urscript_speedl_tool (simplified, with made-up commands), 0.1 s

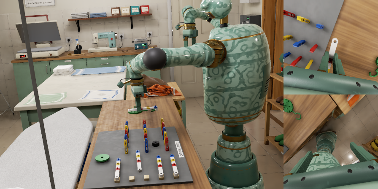R 270 270 1903, 0 100 0, 48 0 88, 110. L -49 488 1512, 0 100 -2, -15 2 99, 13. Base. Camera 598, -2 27 96, 100 7 0

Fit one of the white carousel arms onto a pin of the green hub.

right: speedl(in_tool([0.000, 0.000, 0.000, 0.00, 0.00, 0.00]), a=5)
right: rq_move(0)
left: speedl(in_tool([-0.033, 0.273, 0.001, -0.02, -0.01, 0.83]), a=5)
left: rq_move(255)
set_base([0.000, 0.000, 0.00])
